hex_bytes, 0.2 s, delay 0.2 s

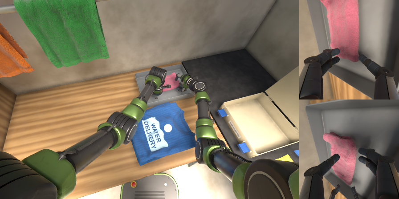R 198 789 632, -25 84 49, 38 55 -74, 46, tips 0 -32 146, 12 31 147, -12 31 147. L 38 788 587, -4 81 58, 6 58 -81, 46, tips 0 32 146, 12 -31 147, -12 -31 147. Base. Head 0 57. Camera 860, 0 84 54, 100 0 0

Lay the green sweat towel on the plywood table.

7EB7A76FB8008008009A880080080080080080080080080081579E7008008008009A6800800800800800800800800800800800800800800
